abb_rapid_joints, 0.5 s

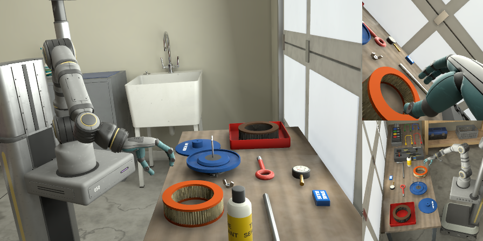R joints 40 10 3 121 83 51 -121, 481 -112 133, 38 18 -91, 82 39 42, 48, tips 13 9 105, 17 70 105, 3 70 105. Torso joints 442. Base. Camera 941 -830 495, -46 85 -27, 89 45 -8
MoveAbsJ [39.9,9.6,3.5,121.1,83.4,51.3,-121.4], vmax, fine, tool0;
g_MoveTo 47.9;
Set_thumb [12.5,9.2,104.6];
Set_index [17.3,69.7,105.4];
Set_middle [2.9,69.6,105.1];
Set_torso [441.9];
Set_base [0.0,0.0,0.0];

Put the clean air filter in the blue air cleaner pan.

MoveAbsJ [40.6,14.8,3.1,121.8,87.4,51.0,-129.1], vmax, fine, tool0;
g_MoveTo 48.2;
Set_thumb [12.6,9.2,104.5];
Set_index [17.3,69.9,105.4];
Set_middle [3.0,69.8,105.2];
Set_base [0.1,0.0,0.0];
